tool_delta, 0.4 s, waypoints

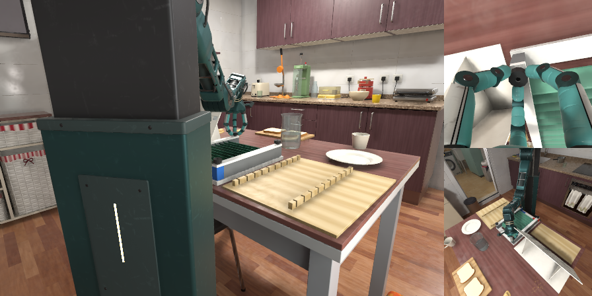R 56 233 1147, -2 100 7, 2 7 -100, 24, tips 0 -20 153, 18 10 153, -18 10 153. Base. Camera 322, -1 26 97, 100 2 0

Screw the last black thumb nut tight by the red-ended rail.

R500499500500500435501t500503500i500500500m504497499 B500500500
